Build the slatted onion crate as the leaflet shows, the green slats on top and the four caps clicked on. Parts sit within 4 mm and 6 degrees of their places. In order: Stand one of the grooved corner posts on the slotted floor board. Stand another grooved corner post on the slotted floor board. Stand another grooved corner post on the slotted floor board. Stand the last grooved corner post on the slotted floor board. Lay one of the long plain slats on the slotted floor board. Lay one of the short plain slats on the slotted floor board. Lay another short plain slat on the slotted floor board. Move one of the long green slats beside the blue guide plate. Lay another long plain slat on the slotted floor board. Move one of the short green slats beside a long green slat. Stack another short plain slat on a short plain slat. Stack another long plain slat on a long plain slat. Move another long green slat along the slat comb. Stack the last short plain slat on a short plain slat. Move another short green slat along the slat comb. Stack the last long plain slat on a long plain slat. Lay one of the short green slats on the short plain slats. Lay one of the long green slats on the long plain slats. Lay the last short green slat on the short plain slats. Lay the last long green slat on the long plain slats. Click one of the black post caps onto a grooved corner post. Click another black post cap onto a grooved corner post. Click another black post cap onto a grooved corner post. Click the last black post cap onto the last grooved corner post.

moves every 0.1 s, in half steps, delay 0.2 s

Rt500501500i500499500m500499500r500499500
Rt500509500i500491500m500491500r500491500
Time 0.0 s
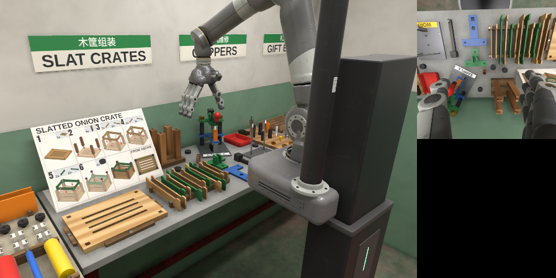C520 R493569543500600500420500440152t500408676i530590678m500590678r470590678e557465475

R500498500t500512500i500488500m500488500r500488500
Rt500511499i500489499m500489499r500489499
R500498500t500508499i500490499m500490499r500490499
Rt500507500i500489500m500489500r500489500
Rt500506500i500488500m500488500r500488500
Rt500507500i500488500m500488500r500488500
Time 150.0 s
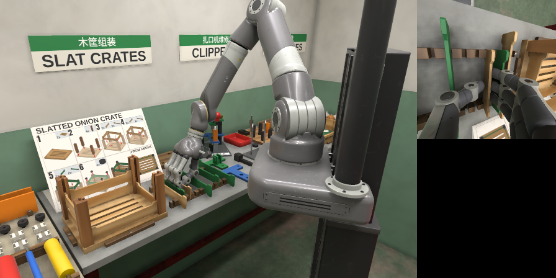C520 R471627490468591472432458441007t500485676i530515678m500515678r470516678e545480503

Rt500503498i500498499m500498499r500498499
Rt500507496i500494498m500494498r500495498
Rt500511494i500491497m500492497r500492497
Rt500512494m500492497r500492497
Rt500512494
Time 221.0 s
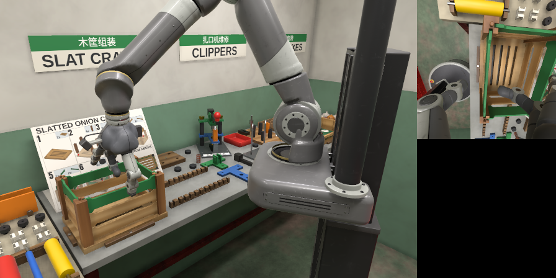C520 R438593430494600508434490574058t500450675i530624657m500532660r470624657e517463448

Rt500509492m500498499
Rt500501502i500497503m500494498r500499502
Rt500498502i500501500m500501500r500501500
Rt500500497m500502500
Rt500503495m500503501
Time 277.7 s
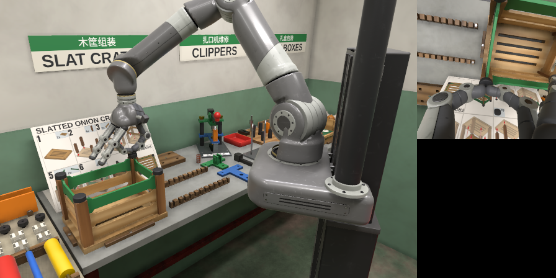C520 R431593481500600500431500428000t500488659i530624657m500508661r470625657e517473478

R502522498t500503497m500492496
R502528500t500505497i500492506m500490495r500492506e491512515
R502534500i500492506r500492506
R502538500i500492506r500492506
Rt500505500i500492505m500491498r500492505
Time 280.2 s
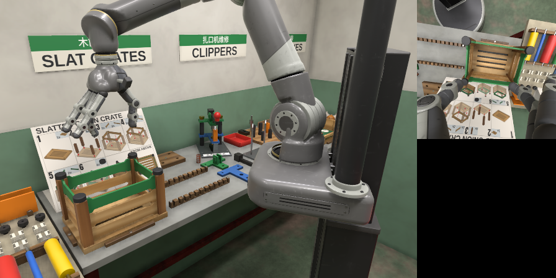C520 R428559451500600500431500428099t500437676i530622659m500560678r470624657e523463461

R499508482
R499502494
hold
hold
hold
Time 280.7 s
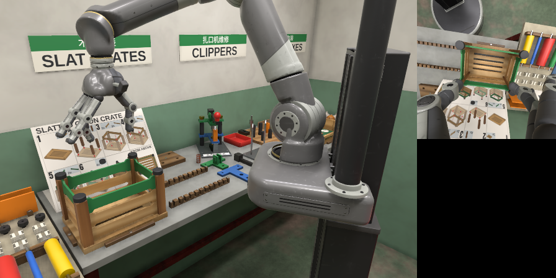C520 R427561446500600500431500428099t500437676i530622659m500560678r470624657e521464461

hold
hold
hold
hold
hold
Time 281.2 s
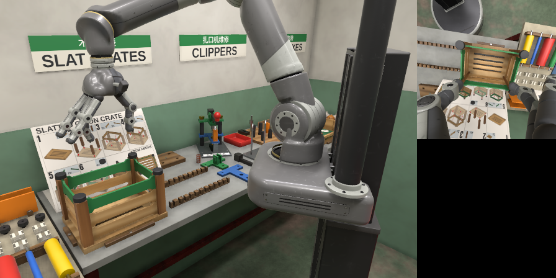C520 R427561446500600500431500428099t500437676i530622659m500560678r470624657e521464461

hold
hold
hold
hold
hold
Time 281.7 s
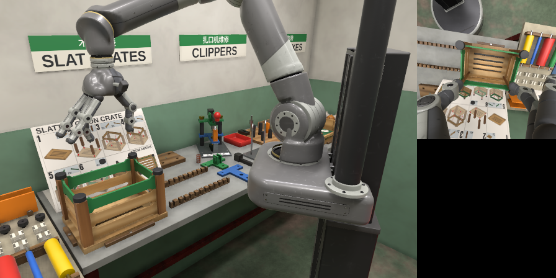C520 R427561446500600500431500428099t500437676i530622659m500560678r470624657e521464461

done
